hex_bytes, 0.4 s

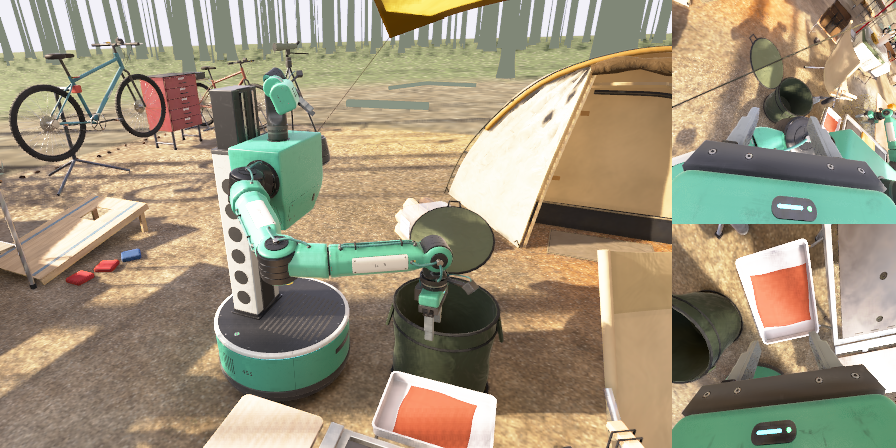R 229 683 889, 4 100 -2, -43 0 -90, 70. L -113 284 1843, 74 62 -26, -1 -37 -93, 70. Camera 1341, -1 40 92, 100 3 0

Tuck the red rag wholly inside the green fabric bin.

7EF7FA9D88008008005D16C47569218008008005D1
